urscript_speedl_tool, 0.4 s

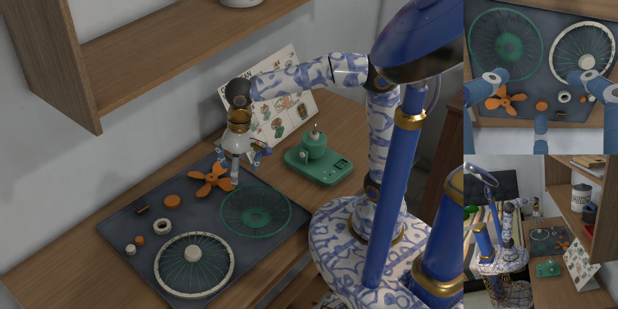R -24 905 985, -6 100 -1, -93 -6 -37, 74, tips 0 -50 147, 37 21 147, -37 22 147. Base. Camera 1190, -3 65 76, 100 4 0

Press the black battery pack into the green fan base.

speedl(in_tool([-0.174, 0.146, 0.054, -0.26, -0.07, 1.28]), a=5)
rq_move(155)
set_thumb([0.000, 0.015, -0.001])
set_index([-0.015, -0.009, -0.004])
set_middle([0.015, -0.008, -0.004])
set_base([0.000, 0.000, 0.000])
